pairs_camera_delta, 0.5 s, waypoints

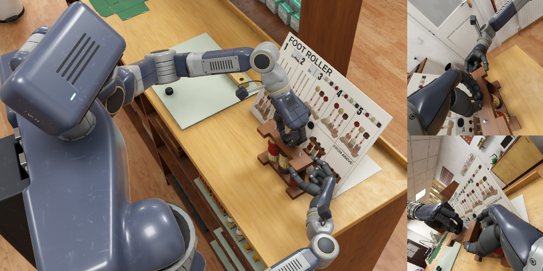R 265 79 1158, -52 -63 57, 85 -46 26, 33, tips 17 13 125, 15 78 125, 6 45 63, -10 43 56, -22 42 51. L 230 5 1188, 10 61 78, -60 -59 54, 23, tips 15 -28 124, 24 -66 125, 6 -66 125, -10 -41 56, -22 -41 51. Base. Camera 1972, -10 -62 -78

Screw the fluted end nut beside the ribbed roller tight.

R: position x=+0 y=+0 z=+0 rotation rx=-0.1 ry=-0.1 rz=+0.0 grip=-15 thumb thumb_x=+1 thumb_y=+30 thumb_z=-7 index index_x=+4 index_y=-30 index_z=-8 middle middle_x=+0 middle_y=+0 middle_z=+0 ring ring_x=+0 ring_y=+0 ring_z=+0 little little_x=+0 little_y=+0 little_z=+0 | L: position x=+1 y=+0 z=+0 rotation rx=+5.7 ry=+36.6 rz=+46.6 grip=-15 thumb thumb_x=-1 thumb_y=-11 thumb_z=-3 index index_x=-1 index_y=+8 index_z=-2 middle middle_x=+0 middle_y=+5 middle_z=-2 ring ring_x=+0 ring_y=-2 ring_z=-1 little little_x=+0 little_y=+0 little_z=+0
